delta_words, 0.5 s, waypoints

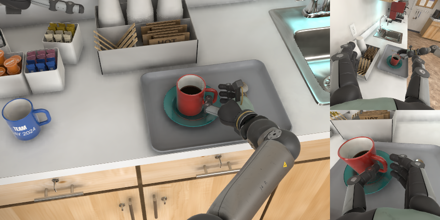R 135 820 701, -35 40 85, 92 0 38, 23, tips 0 -21 145, 23 19 146, 0 19 146, -23 20 147. L -225 501 743, 88 29 37, 40 -6 -91, 126, tips 0 76 145, 23 -74 147, 0 -74 147, -23 -74 147. Camera 890, -1 78 62, 100 1 0

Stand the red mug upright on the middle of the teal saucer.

R right 24 up 35 near 58 tipaway 0 open 33t500483500i500518500m500518500r500517500 L right 1
